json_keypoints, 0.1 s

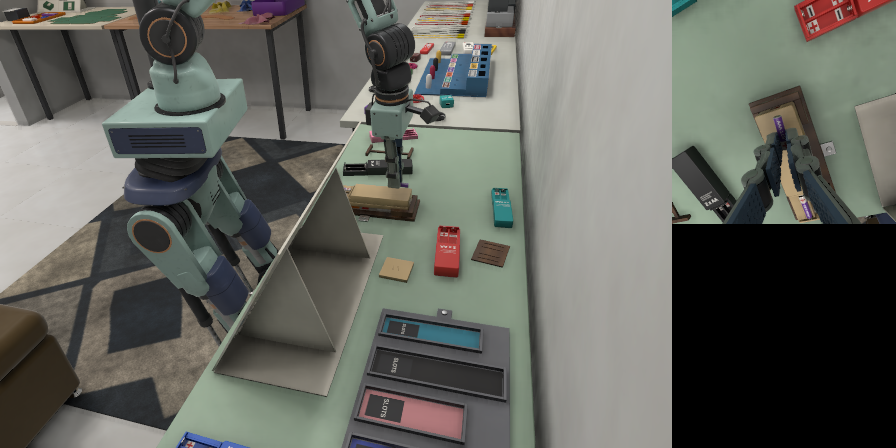R 467 -41 89, 4 11 -99, -25 -96 -12, 8. Base. Camera 472 -951 588, -13 82 -56, 99 11 -6
{"arm": {"points": [462.2, -54.2, 207.7, 470.3, -27.1, 90.2, 463.2, -54.4, 86.9]}, "base": [0.0, 0.0, 0.000]}

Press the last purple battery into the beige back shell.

{"arm": {"points": [404.1, -38.3, 206.1, 410.8, -7.9, 89.5, 405.2, -32.8, 85.6]}, "base": [0.0, 0.1, 0.000]}
